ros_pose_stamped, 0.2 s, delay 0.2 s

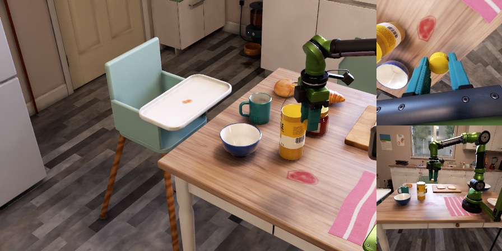R 347 -9 241, 0 0 -100, -78 63 0, 33. Camera -109 1012 990, 54 -62 -57, -77 -63 -6
pose: {position: {x: 0.3471, y: -0.0087, z: 0.2409}, orientation: {x: -0.430, y: 0.903, z: 0.000, w: 0.002}}
gripper: {position: 0.0326}

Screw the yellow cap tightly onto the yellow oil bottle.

pose: {position: {x: 0.3918, y: -0.0559, z: 0.3109}, orientation: {x: -0.573, y: 0.820, z: -0.002, w: -0.001}}
gripper: {position: 0.0000}
